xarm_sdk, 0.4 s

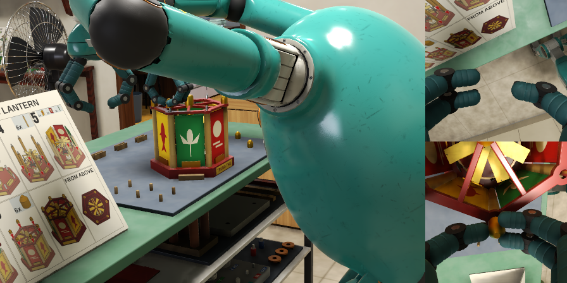R 420 7 183, -7 -1 -100, -100 5 7, 8, tips 0 -15 129, 12 10 131, -12 10 131. L 326 357 249, 0 1 -100, -48 -88 -1, 29, tips 0 24 130, 12 -23 131, -12 -23 131. Base. Camera -325 1108 445, 48 -84 -26, -87 -49 -4
right.set_servo_cartesian([420.0, 6.9, 182.7, 176.0, -0.5, -93.1])
right.set_gripper_position(52)
right.move_thumb(0.0, -15.0, 129.4)
right.move_index(11.5, 9.9, 130.6)
right.move_middle(-11.5, 9.7, 130.5)
left.set_servo_cartesian([326.2, 356.7, 249.4, -179.6, 0.0, -28.8])
left.set_gripper_position(198)
left.move_thumb(0.0, 23.6, 129.7)
left.move_index(11.5, -22.9, 131.1)
left.move_middle(-11.5, -22.8, 130.8)
base.move(0.0, 0.0, 0.0)

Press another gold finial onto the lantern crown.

right.set_servo_cartesian([420.1, 6.9, 175.4, 176.1, -0.5, -93.1])
right.set_gripper_position(0)
right.move_thumb(0.0, -11.4, 127.7)
right.move_index(11.5, 7.1, 129.4)
right.move_middle(-11.5, 6.9, 129.3)
left.move_thumb(0.0, 24.2, 129.7)
left.move_index(11.5, -23.4, 131.0)
left.move_middle(-11.5, -23.4, 130.7)
